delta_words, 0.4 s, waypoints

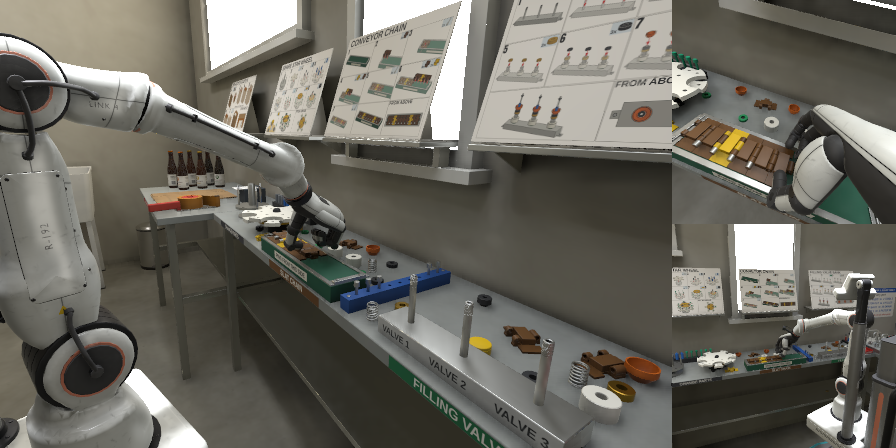R -64 302 902, -22 92 31, 85 2 53, 27, tips 24 33 155, 23 101 156, 9 62 105, -14 57 92, -31 56 83. Base. Camera 364, 0 25 97, 100 -1 0

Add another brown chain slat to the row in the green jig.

R right 105 up 38 near 86 tipnear 7 ccw 15 tipright 6 close 1t500500500i500500500m500500500r500500501l501499501 B500500500
